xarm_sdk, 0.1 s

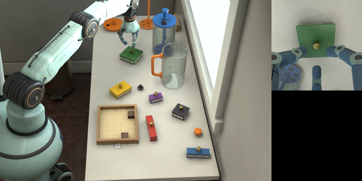R 625 305 105, 3 1 -100, 8 100 2, 38, tips 0 -27 146, 24 14 146, -24 14 146. Base. Camera -194 -1159 1350, 36 63 -69, 86 -50 0
arm.set_servo_cartesian([625.3, 304.6, 104.6, 179.1, 1.9, 175.3])
arm.set_gripper_position(229)
arm.move_thumb(0.0, -27.2, 146.4)
arm.move_index(23.5, 13.6, 146.4)
arm.move_middle(-23.5, 13.6, 146.4)
base.move(0.0, 0.0, 0.0)

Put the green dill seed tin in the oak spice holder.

arm.move_thumb(0.0, -27.3, 146.4)
arm.move_index(24.0, 13.5, 146.1)
arm.move_middle(-24.0, 13.5, 146.2)
base.move(0.1, 0.0, 0.0)
